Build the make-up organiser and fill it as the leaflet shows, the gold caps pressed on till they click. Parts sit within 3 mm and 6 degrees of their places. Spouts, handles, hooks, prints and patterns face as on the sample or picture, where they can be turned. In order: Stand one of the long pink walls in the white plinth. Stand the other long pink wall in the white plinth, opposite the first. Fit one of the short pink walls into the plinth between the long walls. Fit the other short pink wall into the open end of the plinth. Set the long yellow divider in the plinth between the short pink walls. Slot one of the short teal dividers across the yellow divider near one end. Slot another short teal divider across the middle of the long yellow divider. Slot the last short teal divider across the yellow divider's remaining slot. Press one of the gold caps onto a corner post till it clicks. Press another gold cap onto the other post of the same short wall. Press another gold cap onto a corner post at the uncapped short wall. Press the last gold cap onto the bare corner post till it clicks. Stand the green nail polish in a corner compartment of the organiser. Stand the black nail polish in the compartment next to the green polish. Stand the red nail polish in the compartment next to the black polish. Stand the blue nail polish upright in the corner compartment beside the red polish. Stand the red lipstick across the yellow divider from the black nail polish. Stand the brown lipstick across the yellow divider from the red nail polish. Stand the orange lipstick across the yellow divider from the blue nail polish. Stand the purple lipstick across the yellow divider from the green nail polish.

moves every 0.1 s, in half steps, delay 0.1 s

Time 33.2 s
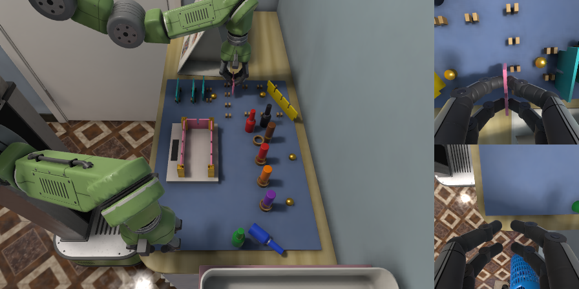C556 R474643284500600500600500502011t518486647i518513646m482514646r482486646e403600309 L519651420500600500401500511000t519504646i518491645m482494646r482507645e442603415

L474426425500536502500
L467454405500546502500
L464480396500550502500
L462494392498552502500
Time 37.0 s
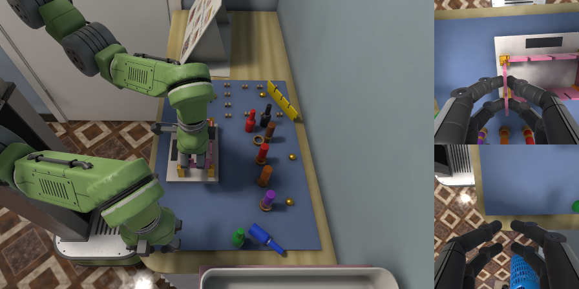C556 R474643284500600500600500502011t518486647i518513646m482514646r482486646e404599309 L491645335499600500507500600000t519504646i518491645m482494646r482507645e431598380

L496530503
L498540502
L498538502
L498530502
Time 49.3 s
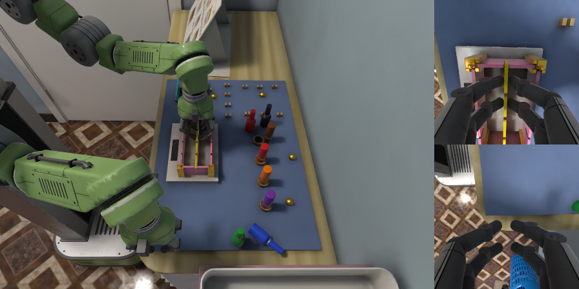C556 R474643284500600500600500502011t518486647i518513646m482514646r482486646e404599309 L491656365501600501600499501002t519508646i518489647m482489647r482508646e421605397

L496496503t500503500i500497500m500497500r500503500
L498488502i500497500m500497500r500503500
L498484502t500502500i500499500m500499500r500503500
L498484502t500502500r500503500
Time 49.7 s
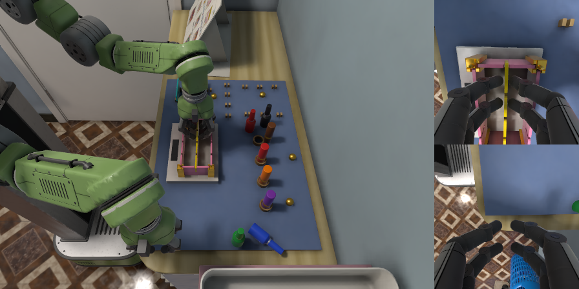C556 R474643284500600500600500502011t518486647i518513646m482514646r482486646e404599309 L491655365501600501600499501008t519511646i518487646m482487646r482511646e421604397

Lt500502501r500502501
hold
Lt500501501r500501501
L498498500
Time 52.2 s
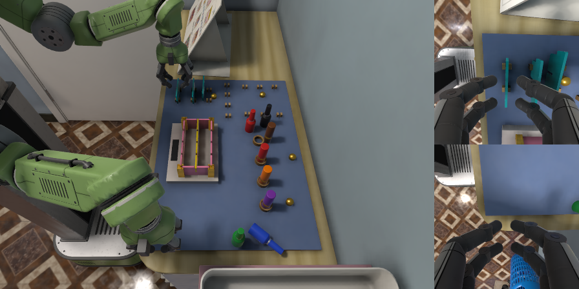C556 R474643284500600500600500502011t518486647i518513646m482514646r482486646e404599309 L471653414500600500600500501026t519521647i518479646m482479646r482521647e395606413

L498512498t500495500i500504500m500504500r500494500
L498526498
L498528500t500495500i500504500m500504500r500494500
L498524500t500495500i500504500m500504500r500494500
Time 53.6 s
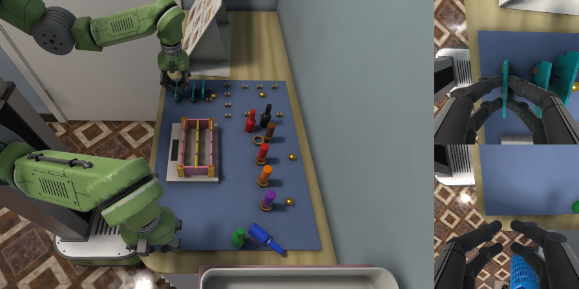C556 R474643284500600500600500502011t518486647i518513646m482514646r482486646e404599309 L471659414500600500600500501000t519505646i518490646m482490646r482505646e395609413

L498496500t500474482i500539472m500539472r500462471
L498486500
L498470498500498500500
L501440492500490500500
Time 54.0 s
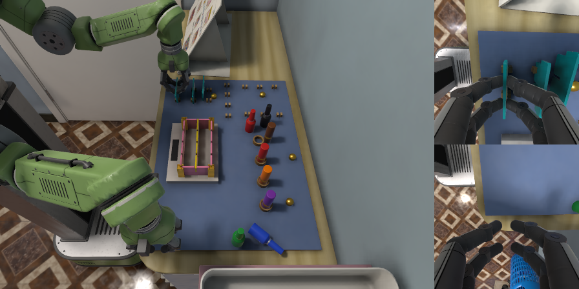C556 R474643284500600500600500502011t518486647i518513646m482514646r482486646e404599309 L471658414500600500600500501000t519504645i518490646m482491646r482504645e395608413

L507416479500480500500
L518414455500458502500
Re500502500 L528430434500438502500e545460488
Re500504500 L534460419500424500500e546468482
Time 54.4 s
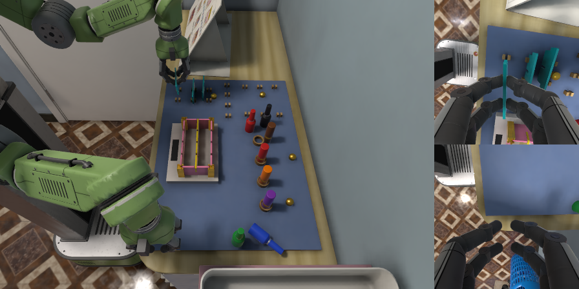C556 R474643284500600500600500502011t518486647i518513646m482514646r482486646e404599309 L473644409500600500599500517000t519504645i518490646m482491646r482504645e399602412

L535484411498418500500e547482478
L534498409498414500500e549492473
L534498409500414500500e550496469
L535500411500414498500e550498465
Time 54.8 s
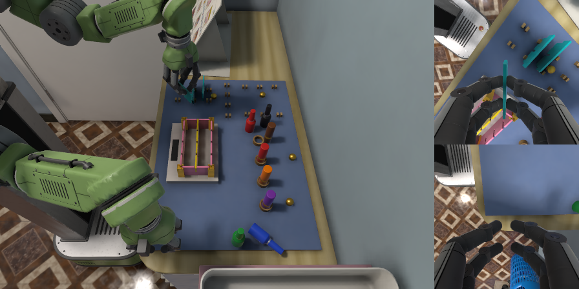C556 R474643284500600500600500502011t518486647i518513646m482514646r482486646e404600309 L481638391499600501573500569000t519504645i518490646m482491646r482504645e409597408

Re500492500 L535500411498416498500e551498461
L532504419498422498500
L527508432498434498500
L516516455498456498500
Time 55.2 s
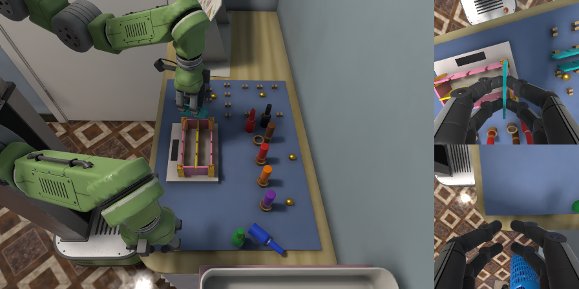C556 R474643284500600500600500502011t518486647i518513646m482514646r482486646e403599309 L488639372499600501521499598000t519504645i518490646m482491646r482504645e420597399

L507520479498478498500
L501514494498492500500
hold
L499500504500500498500
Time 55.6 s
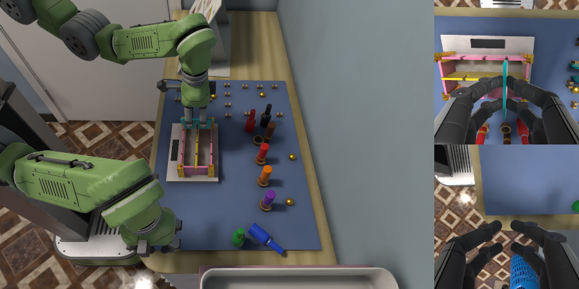C556 R474643284500600500600500502011t518486647i518513646m482514646r482486646e403599309 L491642365499600500500500600000t519504645i518490646m482491646r482504645e424599396

L498500502500500498500
hold
hold
L499504504494500501500
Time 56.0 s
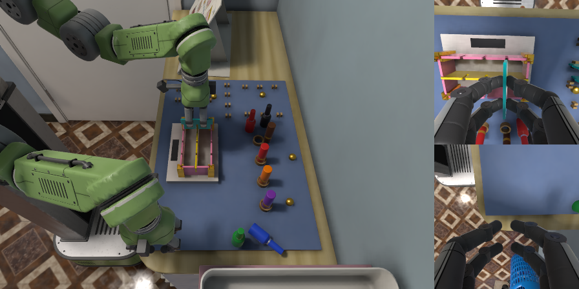C556 R474643284500600500600500502011t518486647i518513646m482514646r482486646e403599309 L491642365499600500499500600000t519504645i518490646m482491646r482504645e423600396

L497510506488502500500
L497516504490502499500
L496520503
L498522502
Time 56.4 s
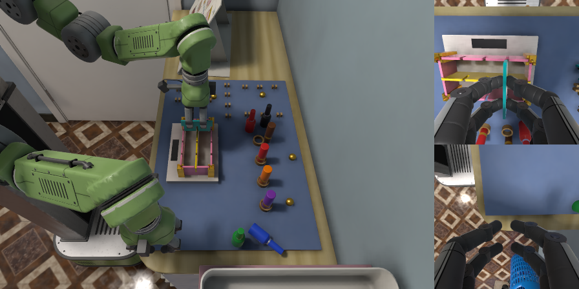C556 R474643284500600500600500502011t518486647i518513646m482514646r482486646e403599309 L491645366499600494500506600000t519504645i518490646m482491646r482504645e423602398

L498522500
L498522502
L498522500
L498512502
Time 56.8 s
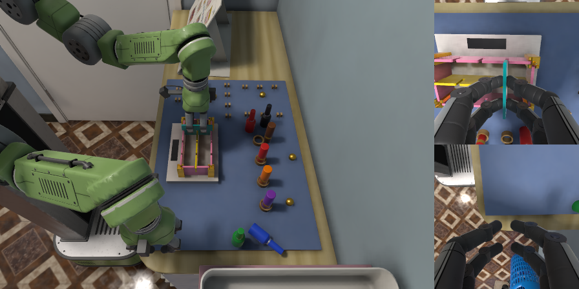C556 R474643284500600500600500502011t518486647i518513646m482514646r482486646e403599309 L491651366499600494500506600000t519504645i518490646m482491646r482504645e422605398

hold
hold
hold
L498512500
L498524500
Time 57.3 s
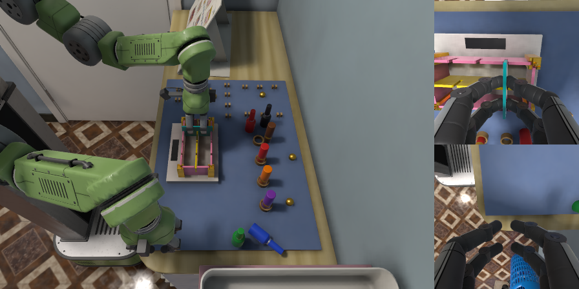C556 R474643284500600500600500502011t518486647i518513646m482514646r482486646e403599309 L491651366499600494500506600000t519504645i518490646m482491646r482504645e422606398

L498522502t499475483i500539471
L498514502
hold
hold
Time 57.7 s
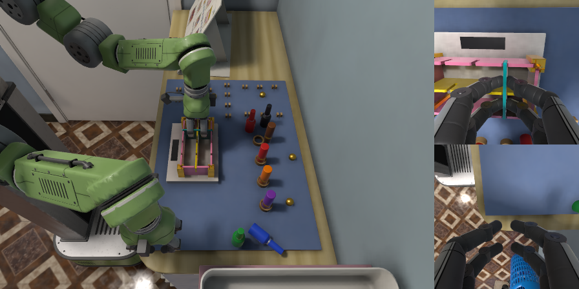C556 R474643284500600500600500502011t518486647i518513646m482514646r482486646e403599309 L491656366499600494500506600000t518504645i518491645m482491645r482504645e421607399

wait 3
Lt500487493i500522488m500522489r500479488
Lt500501500i500501500m500501500r500499500
Li500499500m500499500r500501500
Lt500501500i500499500m500499500r500501500
Lt500501499i500499499m500499499r500501499
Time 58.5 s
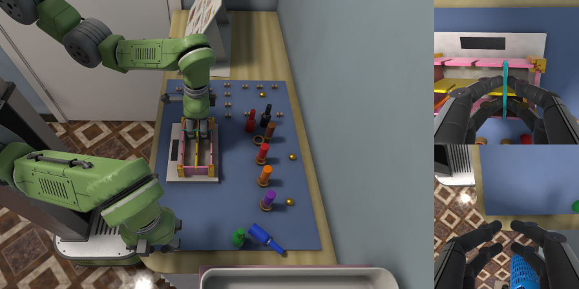C556 R474643284500600500600500502011t518486647i518513646m482514646r482486646e404599309 L491655366499600494500506600001t518506646i518489646m482489646r482506646e421607399

Lt500502500i500498500m500498500r500502500
L498496502t500503500i500497500m500497500r500503500
L498490502
L498484500t500503500i500499500m500499500r500504500
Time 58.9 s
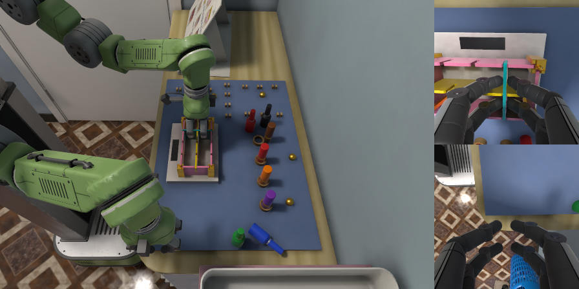C556 R474643284500600500600500502011t518486647i518513646m482514646r482486646e404599309 L491655366499600494500506600007t518509646i518486646m482486646r482509646e421607399

L498484500t500503500i500501500m500501500r500504500
L498488500t500503501r500503501
Li500501501r500502501
Lm500500501
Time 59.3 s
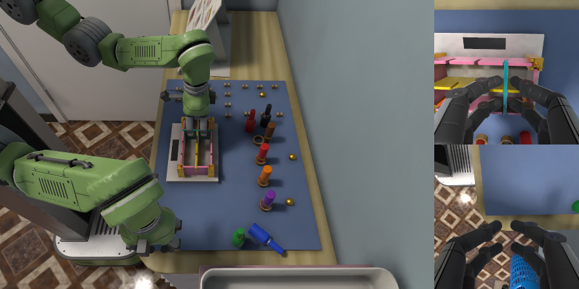C556 R474643284500600500600500502011t518486647i518513646m482514646r482486646e403599309 L491653366499600494500506600010t518512646i518486646m482486646r482512646e422606398

hold
L498496502t500503500i500497500m500497500r500503500
L496484503t500508500i500492500m500493500r500508500
L497474504500498500500m500493500
L498470514500488502500i500495500
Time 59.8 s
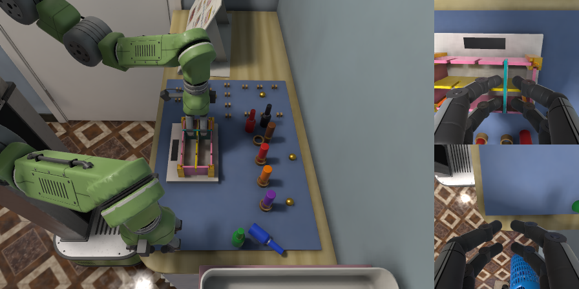C556 R474643284500600500600500502011t518486647i518513646m482514646r482486646e403599309 L491651366499600494500506600020t518518647i518482647m482482647r482518647e422605398

L500472530501474504500
L501482556503454506500
L502494578505436507500
L504500590505424507500
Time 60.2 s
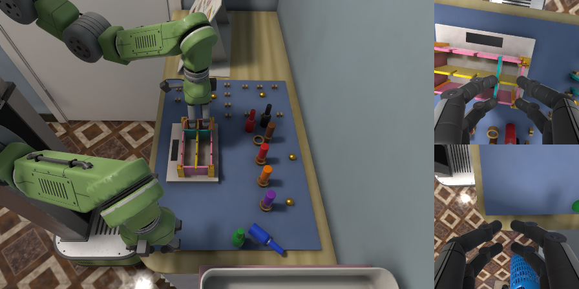C556 R474643284500600500600500502011t518486647i518513646m482514646r482486646e404599309 L491646374498600495475504597026t518521647i518479647m482479647r482521647e422604402

L505500596505418507500e504498530
L503500598507418509500
L503498596509418509500
L503500596511418507500
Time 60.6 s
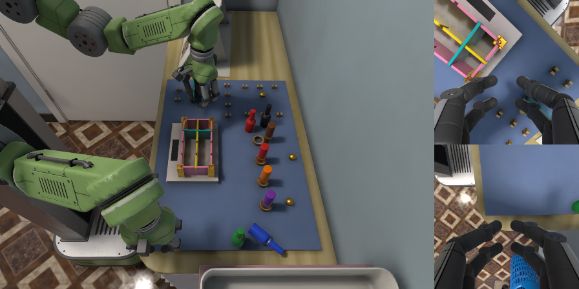C556 R474643284500600500600500502011t518486647i518513646m482514646r482486646e403599309 L492647392494600496430499572026t518521647i518479647m482479647r482521647e422604407

L504502594511420507500
L503514584509428505500
L501524570508438503500
L500526546508460503500
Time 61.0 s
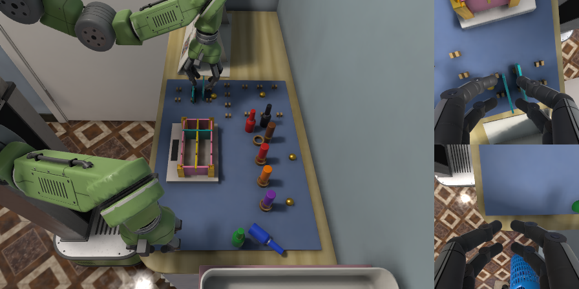C556 R474643284500600500600500502011t518486647i518513646m482514646r482486646e403599309 L493649413490600499402491516026t518521647i518479647m482479647r482521647e425606414

L499520524504480501500
L497512508502492500500
L496504503
hold
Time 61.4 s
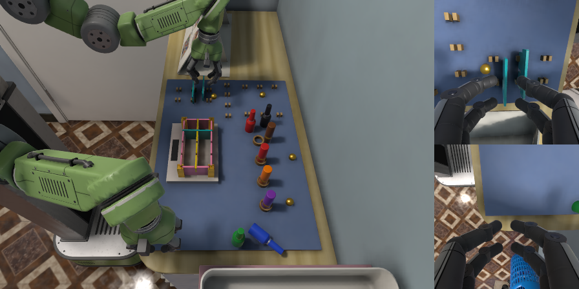C556 R474643284500600500600500502011t518486647i518513646m482514646r482486646e403599309 L493653418489599500401489500026t518521647i518479647m482479647r482521647e425608415

hold
L498512500t500495500i500505500m500505500r500495500
L498524500e498508498
L498528500t500495500i500505500m500505500r500495500e496508499
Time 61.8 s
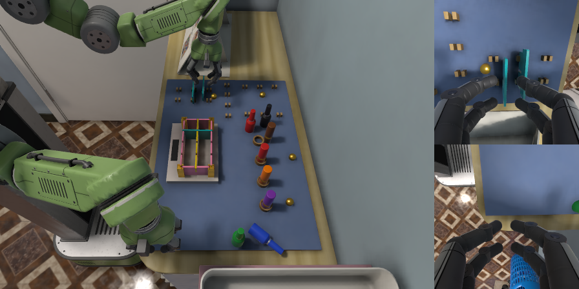C556 R474643284500600500600500502011t518486647i518513646m482514646r482486646e403599309 L493654418489599500401489501021t518518647i518481647m482481647r482519647e425609414

L498524498t500495500i500505500m500506500r500495500e496506501
L498516500t500495500i500505500m500505500r500495500
L498508500t500495500i500505500m500506500r500495500
Lt500495500i500506500m500506500r500494500
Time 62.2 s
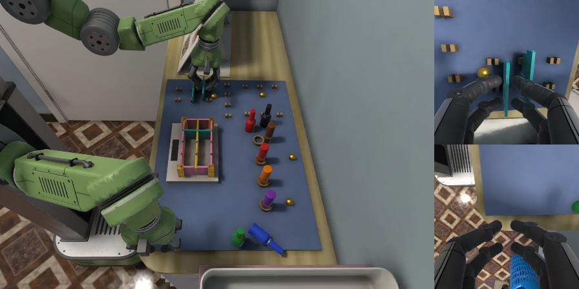C556 R474643284500600500600500502011t518486647i518513646m482514646r482486646e403599309 L493659418489599500401489501011t518513647i518486647m482487647r482514647e424610414

Lt500495500i500506500m500506500r500494500
L498498500t500495500i500506500m500506500r500494500
Lt500495497i500508496m500508496r500492496
Lt500484491i500524486m500524486r500476486
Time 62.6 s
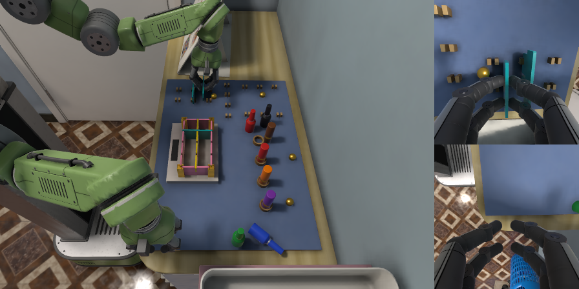C556 R474643284500600500600500502011t518486647i518513646m482514646r482486646e403599309 L493659418489599500401489501002t518508647i518491648m482491648r482509648e424610414

Lt500474483i500537473m500537473r500463474
Lt500471481i500540470m500540469r500460470
Lt500472482r500461471
L498496500m500539470
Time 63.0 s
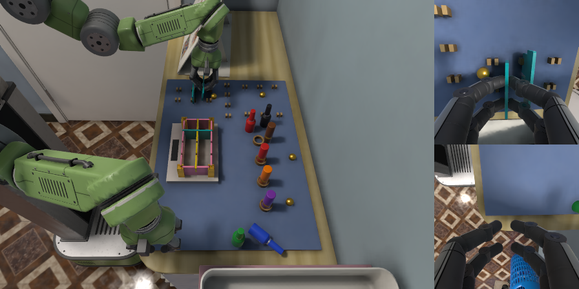C556 R474643284500600500600500502011t518486647i518513646m482514646r482486646e403599309 L493659418489599500401489501000t518506646i518493646m482493646r482507646e424610414

L498486500t500473482
L498468498500502500500
L496438488500510498500
L496414470498520498500
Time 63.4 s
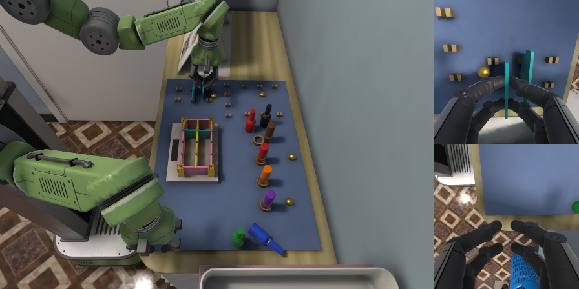C556 R474643284500600500600500502011t518486647i518513646m482514646r482486646e403599309 L493655418490599500401490502000t518506645i518493646m482493646r482507646e424607414

L496414440496542499500
L494430412494562499500
L492460392494576497500
L493484384493580495500
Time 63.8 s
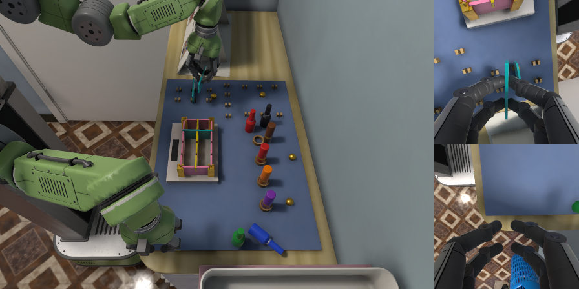C556 R474643284500600500600500502011t518486647i518513646m482514646r482486646e403599309 L493639403492600500407492536000t518506645i518493646m482493646r482507646e424598409

L492498382495582495500
L494498382495584495500
L492500382496584497500
L493500386496582497500
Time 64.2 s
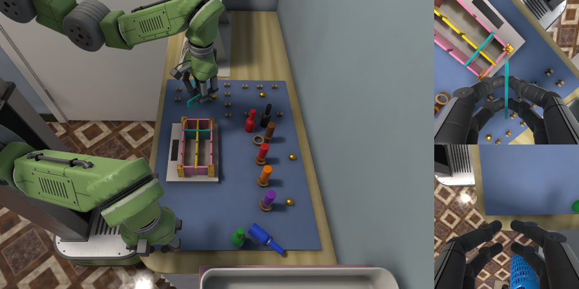C556 R474643284500600500600500502011t518486647i518513646m482514646r482486646e403599309 L492638378496600501445497583000t518506645i518493646m482493646r482507646e424597399

L494504396495574495500
L494510410496564497500
L494516440497542496500
L496518472498522498500
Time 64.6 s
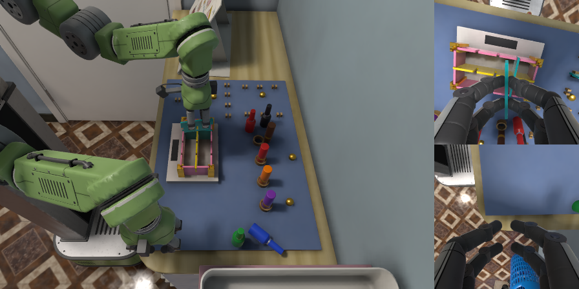C556 R474643284500600500600500502011t518486647i518513646m482514646r482486646e403599309 L491640357498600501493499600000t518506645i518493646m482493646r482507646e426597391

L497512492
hold
hold
hold
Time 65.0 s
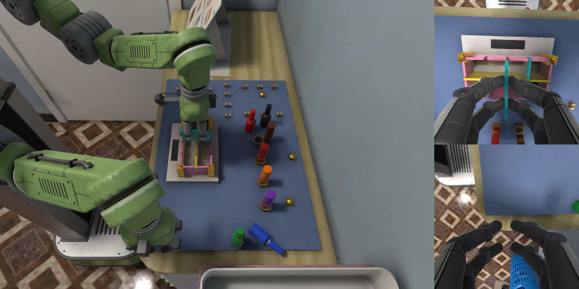C556 R474643284500600500600500502011t518486647i518513646m482514646r482486646e403599309 L491642355499600500499500600000t518506645i518493646m482493646r482507646e426598391

L499504504498502498500
L499510504496504499500
L497516504496504501500
L497520504
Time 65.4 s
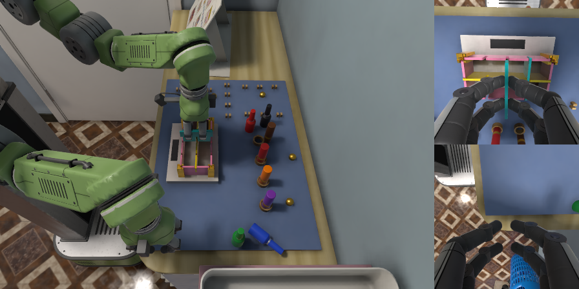C556 R474643284500600500600500502011t518486647i518513646m482514646r482486646e403599309 L491643355499600499500501600000t518506645i518493646m482493646r482507646e426599392

L498522502
L498524502
L498522500
L498520502
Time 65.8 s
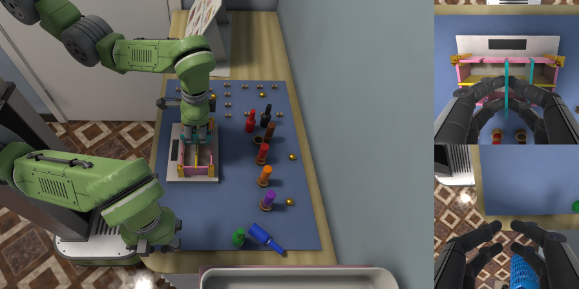C556 R474643284500600500600500502011t518486647i518513646m482514646r482486646e403599309 L491648355499600498501502600000t518506645i518493646m482493646r482507646e425601392

L498512502
hold
hold
hold
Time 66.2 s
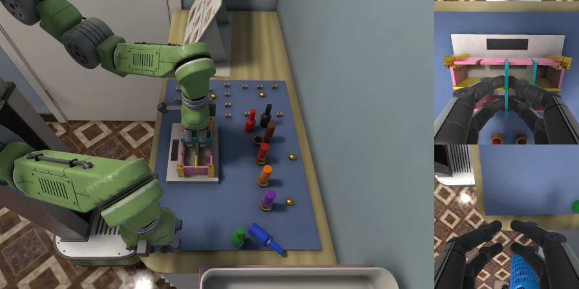C556 R474643284500600500600500502011t518486647i518513646m482514646r482486646e403599309 L491651355499600498501502600000t518506645i518493646m482493646r482507646e425603392

L498510502
L498522500
L498522500
L498514502
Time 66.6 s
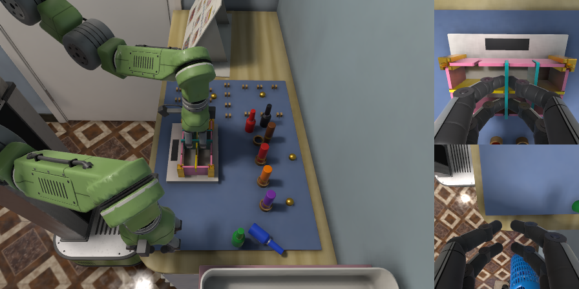C556 R474643284500600500600500502011t518486647i518513646m482514646r482486646e403599309 L491655355499600498501502600000t518506645i518493646m482493646r482507646e425604392

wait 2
Lt500479488i500532480m500532480r500469481
Lt500493497i500512495m500512495r500489495
Lt500501500i500499500m500499500r500501500
Lt500501500
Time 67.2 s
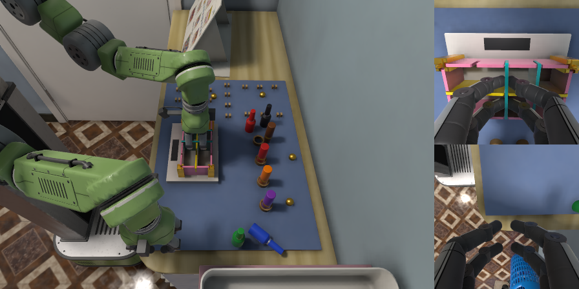C556 R474643284500600500600500502011t518486647i518513646m482514646r482486646e403599309 L491655355499600498501502600000t518507646i518492646m482493646r482508646e424605393

Lt500501499i500499499m500499499r500501499
Lt500502499i500499499m500499499r500501499
L498496502t500503500i500497500m500498500r500503500
L498490500m500497500
L498484500t500501500m500498500
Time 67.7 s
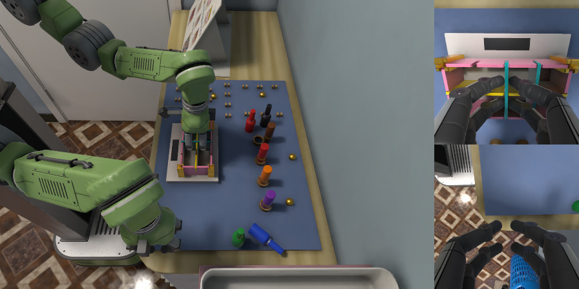C556 R474643284500600500600500502011t518486647i518513646m482514646r482486646e403599309 L491655355499600498501502600007t518511646i518488646m482489646r482511646e424604393

L498484502t500501500m500498500
L498490502i500499500r500502500
Lt500502501m500499501r500502501
hold
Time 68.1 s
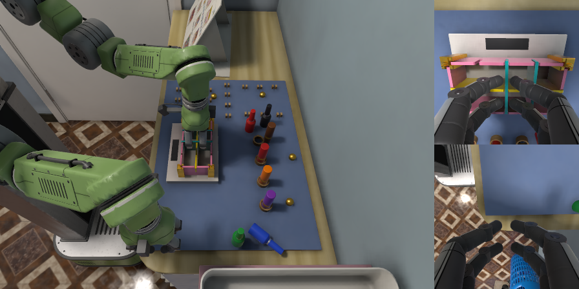C556 R474643284500600500600500502011t518486647i518513646m482514646r482486646e403599309 L491653355499600498501502600010t518513646i518487646m482487646r482513646e425604392

hold
L496484503t500506500i500494500m500494500r500506500
L497470506500502500500t500508500i500492500m500492500r500507500
L496466519500512500500
L495470535502526500500
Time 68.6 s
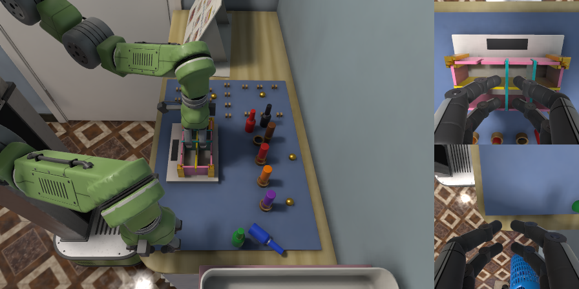C556 R474643284500600500600500502011t518486647i518513646m482514646r482486646e403599309 L491650355499600498502502600019t518518646i518483646m482483647r482518647e425602392

L492482562502546498500
L489492586500564498500r500501500
L488498605500576500500
L486500611502582500500
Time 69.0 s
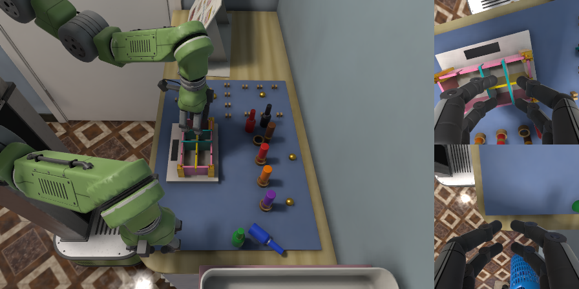C556 R474643284500600500600500502011t518486647i518513646m482514646r482486646e403599309 L489646370500600498539502592026t518521646i518479646m482479647r482521647e419601401

L486500611502584500500
L486500611502584500500
L488500610502582498500
L488504607504582497500
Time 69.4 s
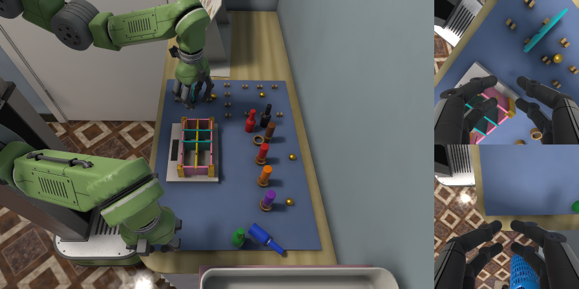C556 R474643284500600500600500502011t518486647i518513646m482514646r482486646e403599309 L487646390499600499580501560026t518521646i518479646m482479647r482521647e414599407

L489518596504574499500
L491532582502562500500
L493532553502542500500e489502511
L496526529502522500500e495502505
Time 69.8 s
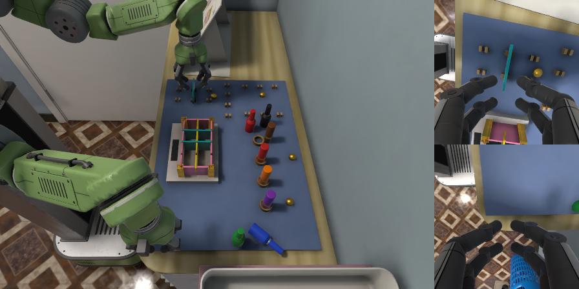C556 R474643284500600500600500502011t518486647i518513646m482514646r482486646e403599309 L485650412500600499600500507026t518521646i518479646m482479647r482521647e409598413

L497512510502508500500e498502502
hold
L498498498
hold
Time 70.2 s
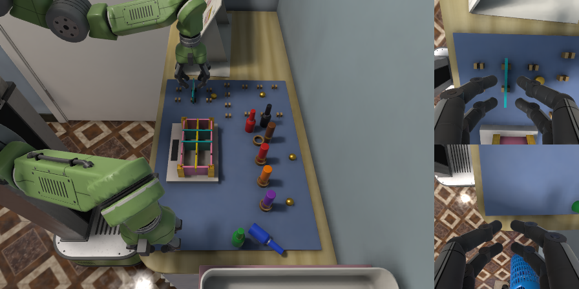C556 R474643284500600500600500502011t518486647i518513646m482514646r482486646e403599309 L485653414500600500600500501026t518521646i518479646m482479647r482521647e408598413

hold
hold
L498512500t500495500i500504500m500506500r500495500
L496524499
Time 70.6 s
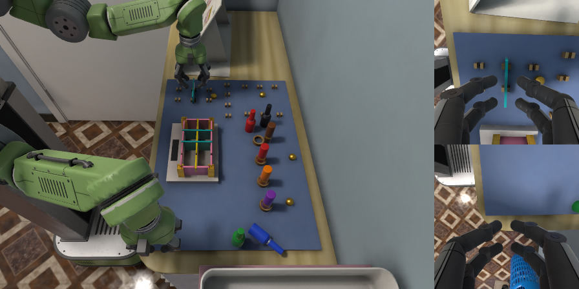C556 R474643284500600500600500502011t518486647i518513646m482514646r482486646e403599309 L485654414500600500600500501024t518520646i518480646m482480647r482520647e408599413

L496530499t500495500i500504500m500506500r500494500
L498524500t500495500i500504500m500506500r500494500
L498516502t500496500i500504500m500506500r500494500
L498508500t500496500i500504500m500506499r500494499
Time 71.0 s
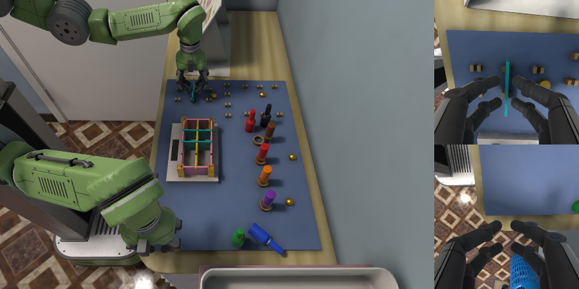C556 R474643284500600500600500502011t518486647i518513646m482514646r482486646e403599309 L485659414500600500600500501012t518513646i518485646m482488647r482513647e408601413

Lt500496500i500504500m500506499r500494499
L498500500t500496500i500504500m500506500r500495500
Lt500496500i500504500m500502500r500498500
Lt500495500i500505500m500499500r500501500
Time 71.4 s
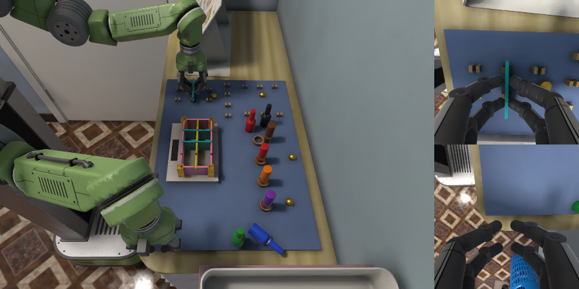C556 R474643284500600500600500502011t518486647i518513646m482514646r482486646e403599309 L485660414500600500600500501005t518509647i518489646m482492647r482509647e408601413

Lt500501500i500505500
Lt500495498i500507497m500510496r500491497
Lt500483491i500523487m500526486r500475487
Lt500472483i500534476m500538474r500463475
